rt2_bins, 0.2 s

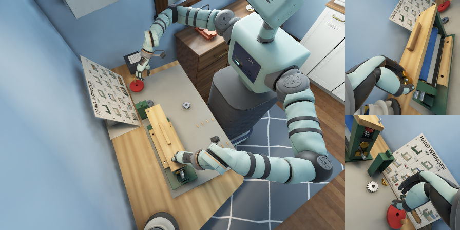R 564 -227 183, 0 1 -100, 95 32 0, 26, tips 13 20 104, 18 59 105, 3 59 105. L 579 279 215, 1 0 -100, -82 58 -1, 30, tips 16 -20 104, 17 -64 106, 4 -60 105. Base. Camera 642 394 875, -14 -43 -89, -91 42 -6

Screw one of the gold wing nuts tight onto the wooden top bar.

0 149 143 104 131 128 109 173 128 128 128 128 128 128 128 128 128 128 128 138 128 128 144 165 129 125 128 128 130 128 127 127 128 128 128 128
